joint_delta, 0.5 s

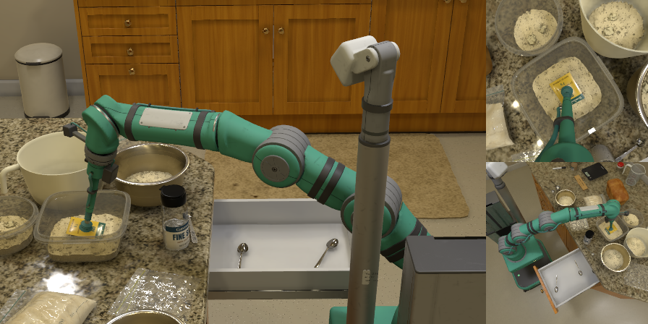R joints -72 44 11 37 -24 85 159, 303 752 189, 8 26 -96, 93 -37 -2, 0. Torso joints 443. Camera -1239 368 1262, 86 1 -50, 0 -100 -1

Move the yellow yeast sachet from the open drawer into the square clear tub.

R501498501502500500500540
